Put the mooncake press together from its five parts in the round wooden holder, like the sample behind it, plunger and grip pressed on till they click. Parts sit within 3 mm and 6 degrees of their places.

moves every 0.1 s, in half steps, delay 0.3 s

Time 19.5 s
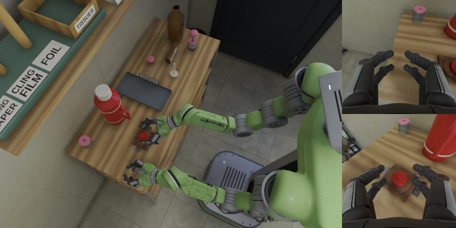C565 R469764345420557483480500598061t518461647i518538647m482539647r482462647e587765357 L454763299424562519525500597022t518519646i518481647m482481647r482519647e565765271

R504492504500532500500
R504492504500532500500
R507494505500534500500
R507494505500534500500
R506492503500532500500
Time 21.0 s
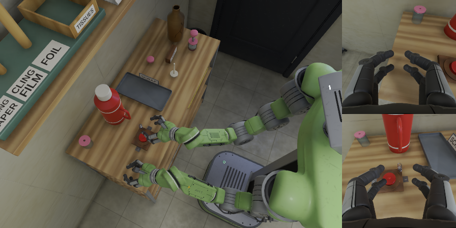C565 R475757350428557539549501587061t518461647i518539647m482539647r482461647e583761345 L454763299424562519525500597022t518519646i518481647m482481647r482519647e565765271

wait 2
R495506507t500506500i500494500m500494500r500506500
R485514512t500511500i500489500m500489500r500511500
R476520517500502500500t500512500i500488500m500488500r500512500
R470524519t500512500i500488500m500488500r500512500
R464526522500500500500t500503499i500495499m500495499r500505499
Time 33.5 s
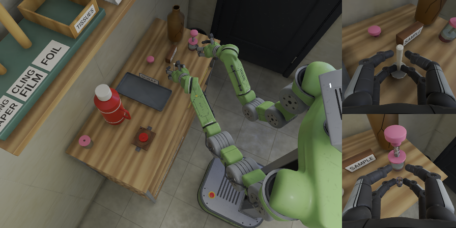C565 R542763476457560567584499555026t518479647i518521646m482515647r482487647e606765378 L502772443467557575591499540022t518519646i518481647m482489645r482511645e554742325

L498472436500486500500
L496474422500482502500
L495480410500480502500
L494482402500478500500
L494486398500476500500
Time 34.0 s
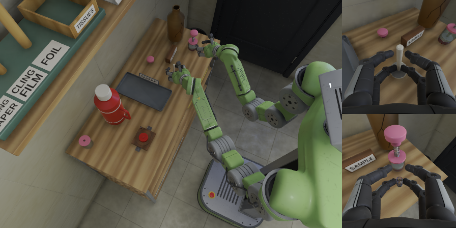C565 R542763476457560567584499555026t518479647i518521646m482515647r482487647e606765378 L502764435463557573589499546022t518519646i518481647m482489645r482511645e555746320

L494488398500476500500
L494492398500476500500
L494494398500476500500
L493496396500476500500
L493496396500476500500
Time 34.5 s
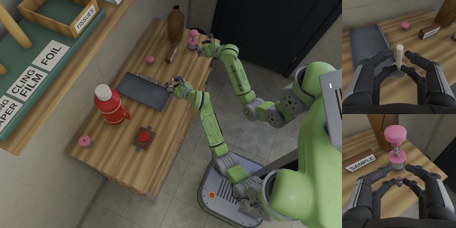C565 R542763476456560567584499555026t518479647i518521646m482515647r482487647e606765378 L500760406447556563577500564022t518519646i518481647m482489645r482510645e563757301

L493498396498476500500
L496498398498476500500
L494498398500476500500
L491498396500476500500
Re500498500 L492498398498476500500e521514454
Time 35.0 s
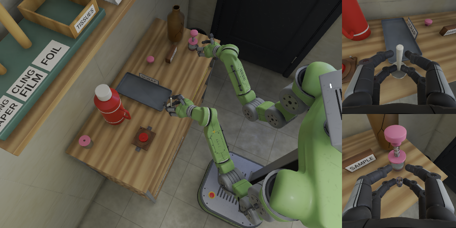C565 R542763476456560567584499555026t518479647i518521646m482515647r482487647e606765378 L498759381436557552563499578022t518519646i518481647m482489645r482510645e568761288

L492500402498476500500
L493500412500478500500
L494498422500482500500
L495498434498484502500
L497498446498488502500
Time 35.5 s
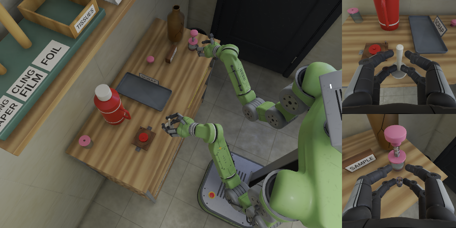C565 R542763476457560567584499555026t518479647i518521646m482515647r482487647e606764378 L495759354427557537545500589022t518519646i518481647m482489645r482510645e574764274

L498500460500490500500
L499498472500492500500
L498498484
hold
hold
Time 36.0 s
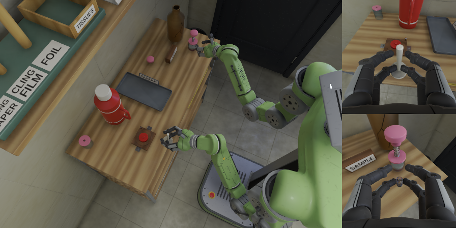C565 R542763476457560567584499555026t518479647i518521646m482515647r482487647e606764378 L494758337422556527532500595022t518519646i518481647m482489645r482510645e580764266

hold
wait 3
L502500500
hold
hold
L500500498
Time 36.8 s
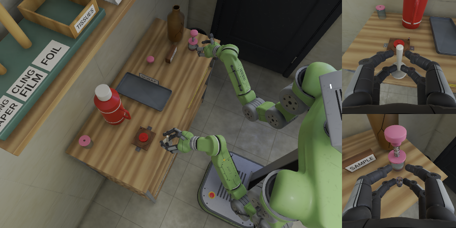C565 R542763476457560567584499555026t518479647i518521646m482515647r482487647e606764378 L494758335421556526531500595022t518519646i518481647m482489645r482510645e580764265

hold
L500500498
L488500503
L473500507
L459502512
L449504515
L438504520
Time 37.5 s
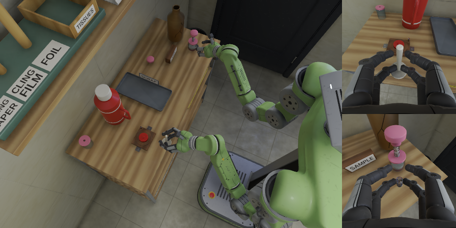C565 R542763476457560567584499555026t518479647i518521646m482515647r482487647e606764378 L492759336422556526531500595022t518519646i518481647m482489645r482510645e579764266

L430504521
L432504521
L440504518
L451504513500500500500
L463504510
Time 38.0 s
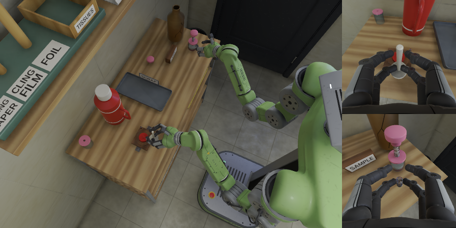C565 R542763476457560567584499555026t518479647i518521646m482515647r482487647e606764378 L473760343422557526531500595022t518519646i518481647m482489645r482510645e569763278

L475504507
R502498498 L484506504
L492508501
L498510500
L500510498
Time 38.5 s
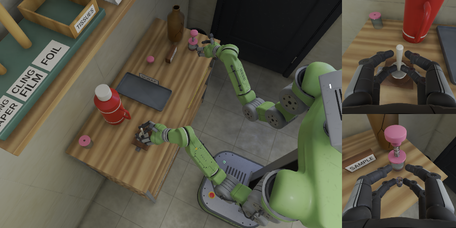C565 R542763476457560567584499555026t518479647i518521646m482515647r482487647e606764378 L464762345422557526531500595022t518519646i518481647m482489645r482510645e563762282

L502510498
L502506498
L502502498
hold
hold
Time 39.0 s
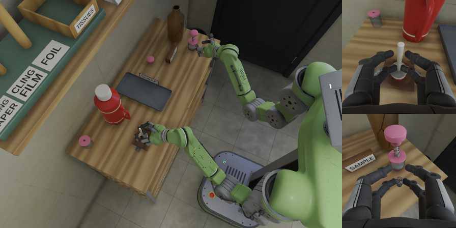C565 R542763476457560567584499555026t518479647i518521646m482515647r482487647e606764378 L463765346422557526531500595022t518519646i518481647m482489645r482510645e563763282

hold
L500504498
L500510498
L502514498
L502516498
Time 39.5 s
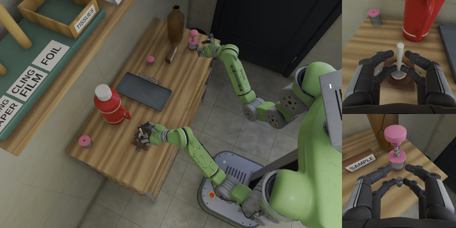C565 R542763476457560567584499555026t518479647i518521646m482515647r482487647e606764378 L463765346422557526531500595022t518519646i518481647m482489645r482510645e563763282

L500520498
L500524498m500504499
L500530498r500496499
L500536498
L500540498
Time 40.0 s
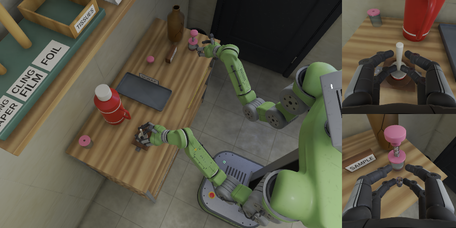C565 R542763476456560567584500555026t518479647i518521646m482515647r482487647e606764378 L463766346421556526531500595022t518519646i518481647m482489644r482510644e564763281

L500544498
L500546498
L500548498
L500550498
hold
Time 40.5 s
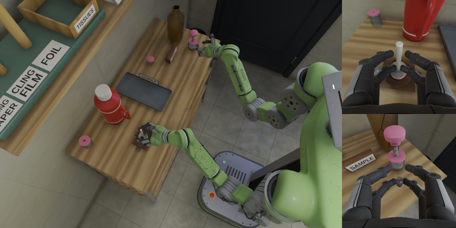C565 R542763476456560567584500555026t518479647i518521646m482515647r482487647e606764378 L463767346420554526531500595022t518519646i518481647m482489644r482509644e564763281

hold
L500534498
L500520498
L500510498
L500500496
L502500496
L502500498
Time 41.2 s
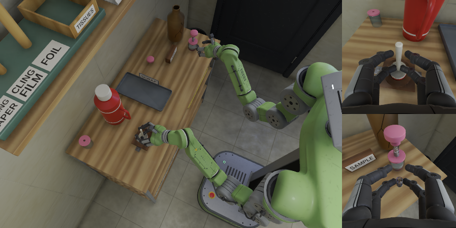C565 R542763476456560567584500555026t518479647i518521646m482515647r482487647e606764378 L463767346421555526531500595022t518519646i518481647m482489644r482509644e564763281

hold
Lm500504499
Lm500497499r500503499
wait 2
Lm500497499r500503499
Lm500496500r500504500
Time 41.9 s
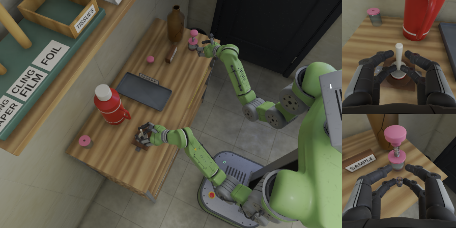C565 R542763476457560567584499555026t518479647i518521646m482515647r482487647e606764378 L463766346422557526531500595022t518519646i518481647m482488645r482511644e563763281

Lm500495501r500505501
Lm500493502r500506501
Lm500493502r500505501
Lm500493502r500506501
Lr500502501
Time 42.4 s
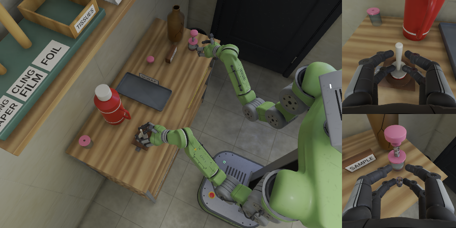C565 R542763476457560567584499555026t518479647i518521646m482515647r482487647e606764378 L463767346422557526531500595022t518519646i518481647m482483644r482516644e564763281

hold
Lm500498501r500499500
Lm500500501
L502500496t500505500i500495500m500497502r500503502
L512494495t500510500i500490500m500490502r500509502
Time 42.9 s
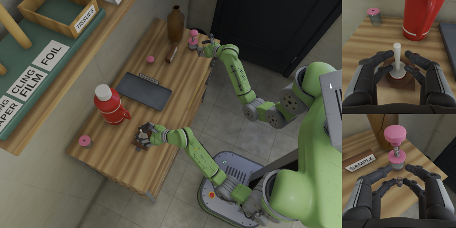C565 R542763476457560567584499555026t518479647i518521646m482515647r482487647e606764378 L463766346422557526531500595022t518519646i518481647m482479645r482521645e564763281

L523486490t500515500i500485500m500482501r500514501
L535478486t500517500i500482500m500479500r500517500
L542474482t500513500i500486500m500486500r500514500
L545472467m500494500
L537470452
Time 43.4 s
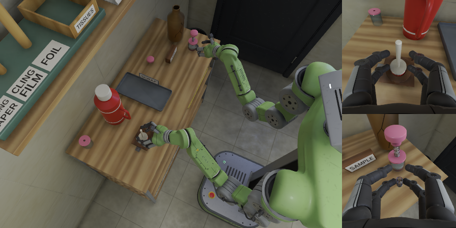C565 R542763476457560567584499555026t518479647i518521646m482515647r482487647e606764378 L467765344422557526531500595046t518532647i518470647m482467647r482531647e565763280

L509478431
L480486418
L447492429
L423494450
L409498471
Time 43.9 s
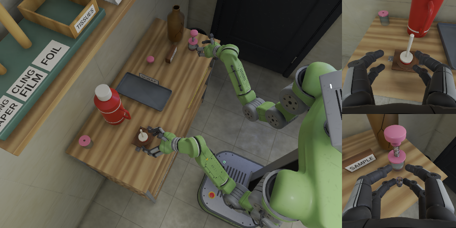C565 R542763476456560567584500555026t518479647i518521646m482515647r482487647e606764378 L474758332422557526532500595067t518542647i518459647m482458647r482542647e572763273

L404500488
L403502500
L404502508
L407502515
L411504519
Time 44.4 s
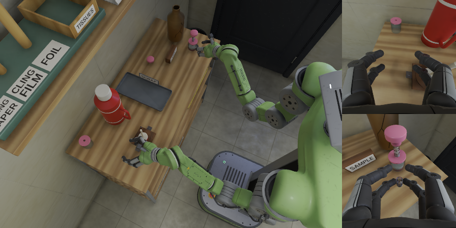C565 R542763476457560567584499555026t518479647i518521646m482515647r482487647e606764378 L451758322422557526532500595067t518542647i518459647m482458647r482542647e562761276

L422504520
L432502519
L445502518
L455502517
L467502513
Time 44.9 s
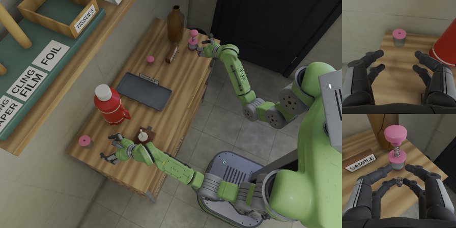C565 R542763476457560567584499555026t518479647i518521646m482515647r482487647e606764378 L427759327422557526531500595067t518542647i518459647m482458647r482542647e543755283

L479500508
L490498505
hold
R502498498
L502500498
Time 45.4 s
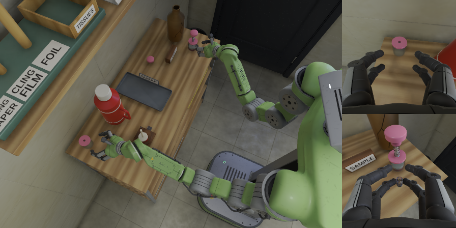C565 R542763476457560567584499555026t518479647i518521646m482515647r482487647e606764378 L417760330422557526531500595067t518542647i518459647m482458647r482542647e533750286

hold
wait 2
L490506503
L479514506
L467524509
L457528512
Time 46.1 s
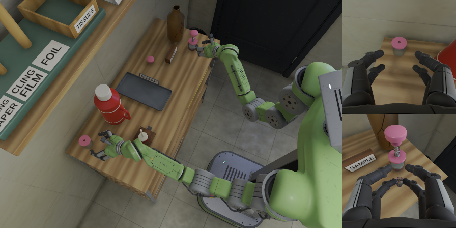C565 R542763476457560567584499555026t518479647i518521646m482515647r482487647e606764378 L416760331422557526531500595067t518542647i518459647m482458647r482542647e533750286

L451532515
L449532515
L455528515
L461522512
L473516507
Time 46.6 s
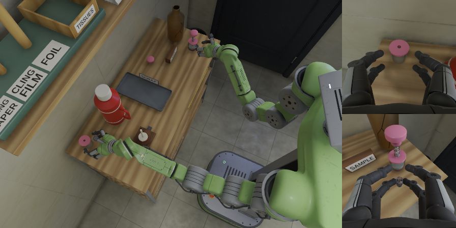C565 R542763476457560567584499555026t518479647i518521646m482515647r482487647e606764378 L405768334422557526531500595067t518542647i518459647m482458647r482542647e526746289

L482510504
L492506501
hold
hold
hold
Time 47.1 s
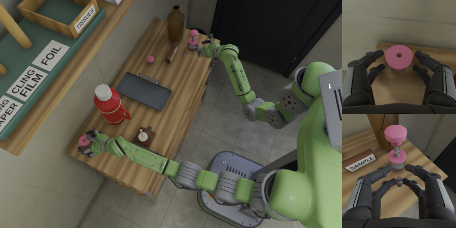C565 R542763476457560567584499555026t518479647i518521646m482515647r482487647e606764378 L397773337422557526531500595067t518542647i518459647m482458647r482542647e518739292

hold
Lt500497500i500503500m500503500r500497500
Lt500491500i500508500m500508500r500492500
Lt500488500i500512500m500512500r500488500
Lt500488500i500512500m500512500r500488500
Lt500498499i500503499m500503499r500497499
Lt500495499i500508498m500508498r500493499
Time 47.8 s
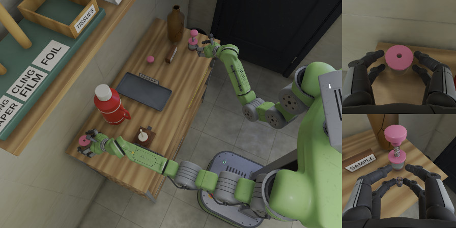C565 R542763476457560567584499555026t518479647i518521646m482515647r482487647e606764378 L396773337422557526531500595061t518538647i518461647m482461647r482539647e517738292

Lt500490497i500515496m500515496r500486497
Lt500488497i500517496m500517496r500483496
hold
hold
L502484498
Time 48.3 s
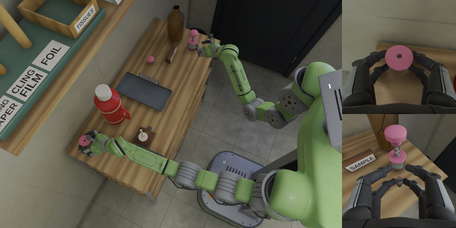C565 R542763476457560567584499555026t518479647i518521646m482515647r482487647e606764378 L396773337422557526531500595046t518531646i518469646m482469646r482531646e517738292

L506468499
L522460498
L542460498502502500500
L560458496
L574456497500502500500
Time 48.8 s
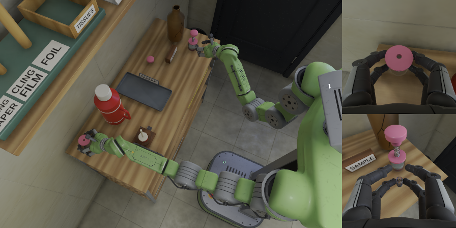C565 R542763476457560567584499555026t518479647i518521646m482515647r482487647e606764378 L397770337422556526531500595045t518530646i518469646m482469646r482531646e518738292

L586456495500504500500
Re498498502 L592454497e553538489
L594454496500502500500
L594452496500504500500
L594450494
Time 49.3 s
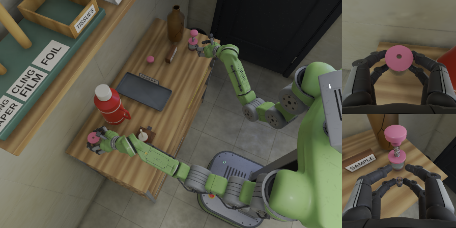C565 R542763476457560567584499555026t518479647i518521646m482515647r482487647e606764378 L413759336422556528533500594045t518530646i518469646m482469646r482531646e530747289

L594450496500502498500
L594452496500504498500
L596454496
L598462496500504500500
L600468496
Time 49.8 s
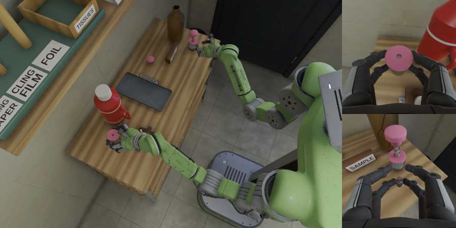C565 R542763476457560567584499555026t518479647i518521646m482515647r482487647e606764378 L439746335423556530536500593045t518530646i518469646m482469646r482531646e544753286

L600478496500504498500
Re500498500 L600486496e549512483
L592494497e548512481
L580500496500502500500e544512479
L566502497500504500500
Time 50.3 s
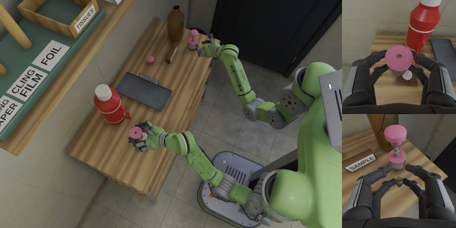C565 R542763476457560567584499555026t518479647i518521646m482515647r482487647e606764378 L465736334423556532539500592045t518530646i518469646m482469646r482531646e558755282

L556504496
L542504498500502498500
L530504499
L516502498
hold
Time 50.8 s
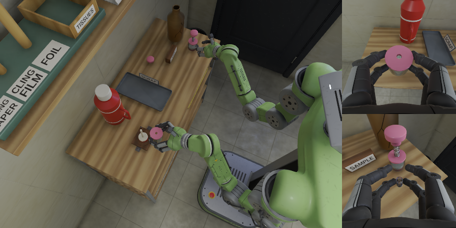C565 R542763476457560567584499555026t518479647i518521646m482515647r482487647e606764378 L486736334424555534541500591045t518530646i518469646m482469646r482531646e570758276

hold
hold
hold
L490500503
L477500508
L465500514500500498500
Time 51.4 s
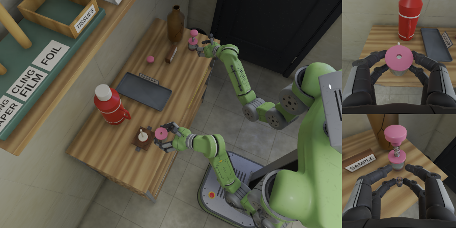C565 R542763476457560567584499555026t518479647i518521646m482515647r482487647e606764378 L489737334425556534541500591045t518530646i518469646m482469646r482531646e572759274

L457502516
L448500521500500498500
L438500524500500498500
L432502527500500498500
L433510529500500498500
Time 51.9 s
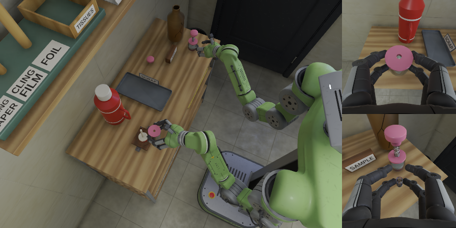C565 R542763476457560567584499555026t518479647i518521646m482515647r482487647e606764378 L479737338426558534541499591045t518530646i518469646m482469646r482531646e565757280

L455532517
L484550506
L500554498
L504546498
L502536498
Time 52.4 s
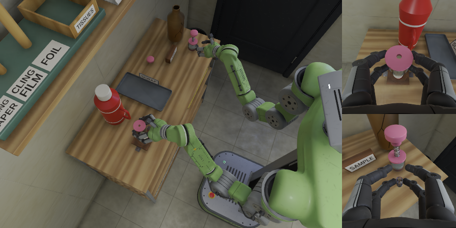C565 R542763476457560567584499555026t518479647i518521646m482515647r482487647e606764378 L465743344427560533541499591045t518530646i518469646m482469646r482531646e556754286

L502526498
L502514498
hold
L502498498
hold
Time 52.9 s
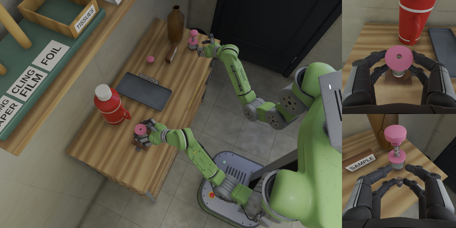C565 R542763476457560567584499555026t518479647i518521646m482515647r482487647e606764378 L465753344427559534541499591045t518530646i518469646m482469646r482531646e561759282

hold
L500504498
L500508498
L502510498
L502510498
L502510498
L502510498
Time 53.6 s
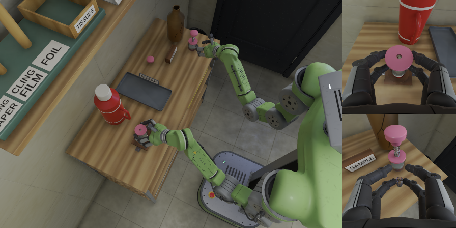C565 R542763476457560567584499555026t518479647i518521646m482515647r482487647e606764378 L465755344427559534541499591045t518530646i518469646m482469646r482531646e561759282

L502510498
L500510498
L500510498
L502510496
L502510498
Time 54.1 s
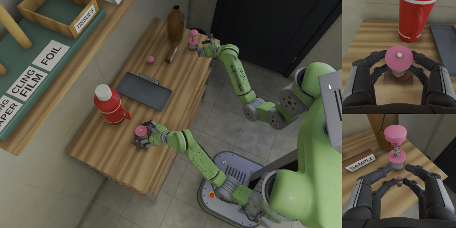C565 R542763476457560567584499555026t518479647i518521646m482515647r482487647e606764378 L465758344427559534541499591045t518530646i518469646m482469646r482531646e562760281

L502508498
L502510498
L502510498
L502510498
L502510498
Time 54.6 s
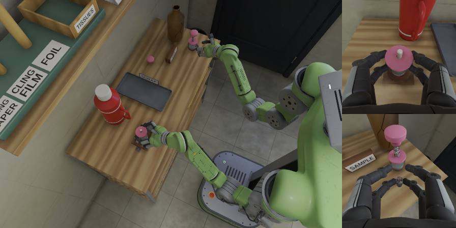C565 R542763476457560567584499555026t518479647i518521646m482515647r482487647e606764378 L465761344427559534541499591045t518530646i518469646m482469646r482531646e564761280

L500510498
L500510498
L502510498
L502510498
L502510498
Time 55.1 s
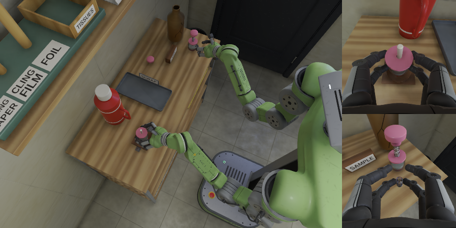C565 R542763476457560567584499555026t518479647i518521646m482515647r482487647e606764378 L465764344427559534541499591045t518530646i518469646m482469646r482531646e564762279

L502510498
L502510498
L500508498498500500500
L500510498
L502508498500500500500
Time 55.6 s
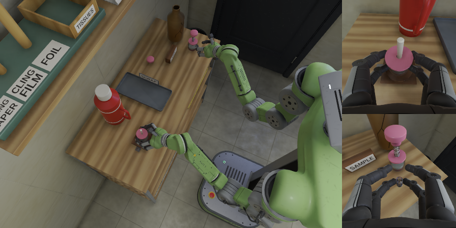C565 R542763476457560567584499555026t518479647i518521646m482515647r482487647e606764378 L466767344427559534541499591045t518530646i518469646m482469646r482531646e565763278

L502506498
hold
hold
Lt500492499i500512498m500512498r500487497
Lt500497499i500504499m500504499r500496499
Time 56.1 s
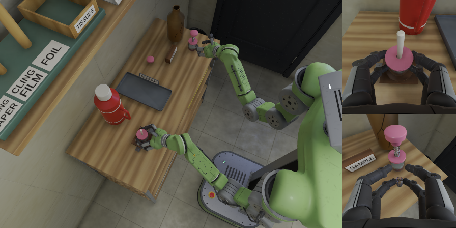C565 R542763476457560567584499555026t518479647i518521646m482515647r482487647e606764378 L465769344427559533541500591045t518530646i518469646m482469646r482531646e566763278

Lt500501500i500499500m500499500r500501500
Lt500501500i500499500m500499500r500501500
Lt500502500i500498500m500498500r500502500
Lt500502500i500498500m500498500r500502500
Lt500506500i500494500m500494500r500506500
Lt500508500i500492500m500493500r500507500
Lr500506500
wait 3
R495496486500498500500 L513492493t500502500i500498500m500497500r500503500
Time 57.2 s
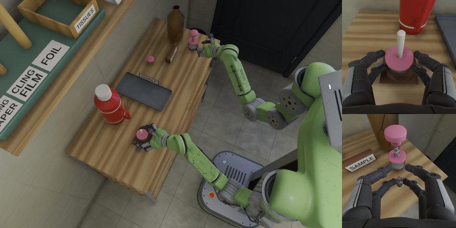C565 R542763476457560567584499555026t518479647i518521646m482515647r482487647e606764378 L465770344427559533541500591063t518540646i518460646m482461646r482539646e566763278

R487492471500494502500 L527486485t500508500i500492500m500491500r500508500
R482488458500490502500 L540480480t500512500i500488500m500488500r500512500
R477486448500488500500 L548476475
R472484439500486500500 L553468468
R465482429500482500500 L550458461
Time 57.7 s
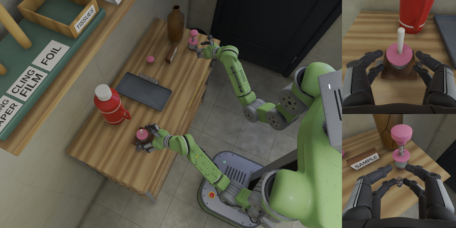C565 R540762472454560566582500557026t518479647i518521646m482515647r482487647e606765377 L469768342427559533541500591075t518546646i518455646m482455646r482545646e568763276

R460482420500480500500 L525442449500496498500
R457480414500478500500 L496428440500492498500
R455480410500478502500 L481422434500492498500
R453480410500478502500 L477420434498492498500
R455480410500478500500e501496492 L477422434498492496500e452480523
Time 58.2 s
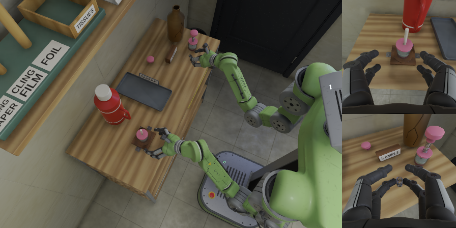C565 R530758453445560558572500569026t518479647i518521646m482515647r482487647e607765371 L479756332426559532539499592090t518553646i518447646m482448646r482552646e575762270

R455478410500476500500 L477420434498492496500e446476520
R455478412500476502500e501494492 L477422436498492498500e451466513
R455478412498478502500e484506498 L478424438500492498500e454460507
R457480410498478500500e478508500 L482434444500492498500e456462504
R455480410500476500500e476502496 L485440451500492498500
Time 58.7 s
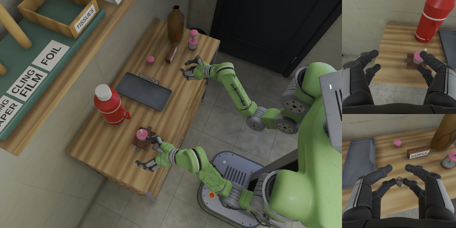C565 R517752428433559546556499583026t518479647i518521646m482515647r482487647e608764366 L473734314426561526533500594090t518553646i518447646m482448646r482552646e565756274

R455478412500476500500 L486450459498494500500
R457478412498478500500 L489458467498496500500
R455480410498478500500 L493468475500496500500
R455478412500476502500 L496478482
R455480412500476502500 L499488490
